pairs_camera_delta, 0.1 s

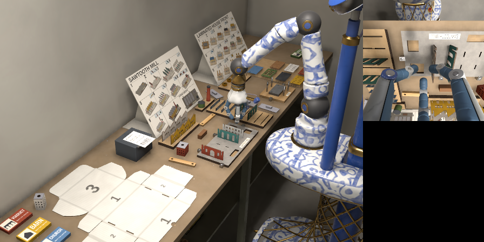R 244 -14 2105, 2 84 54, -88 27 -39, 27, tips 0 -21 147, 18 11 146, -18 11 146. Base. Camera 1180, -1 -85 -53

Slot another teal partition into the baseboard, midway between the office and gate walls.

position x=+14 y=-12 z=+18 rotation rx=+0.1 ry=+8.1 rz=+5.0 grip=+1 thumb thumb_x=+0 thumb_y=+0 thumb_z=+0 index index_x=+0 index_y=+0 index_z=+0 middle middle_x=+0 middle_y=+0 middle_z=+0 | base forward=+0 left=+0 turn_left=+0.0
